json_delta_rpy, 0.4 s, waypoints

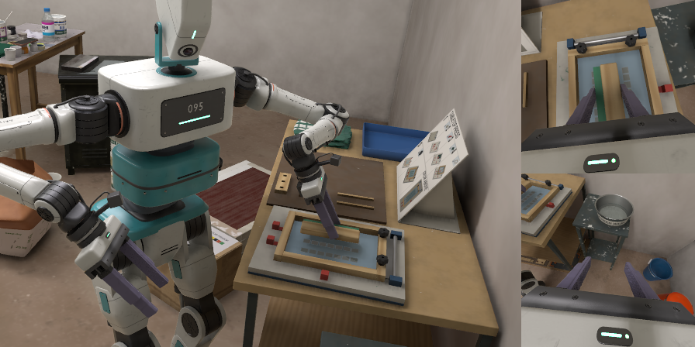R 451 -338 992, 54 45 -71, 64 -77 0, 80. L 432 274 904, 41 29 -87, 56 -83 -1, 59. Base. Camera 1178 -876 1719, -60 67 -45, 71 70 9

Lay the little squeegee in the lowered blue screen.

{"right": {"position": {"x": -0.2, "y": 0.1, "z": -0.1}}, "left": {"position": {"x": 4.6, "y": -4.8, "z": -32.0}, "rotation": {"roll": -0.4, "pitch": -0.2, "yaw": -1.5}, "grip": 0.38}}
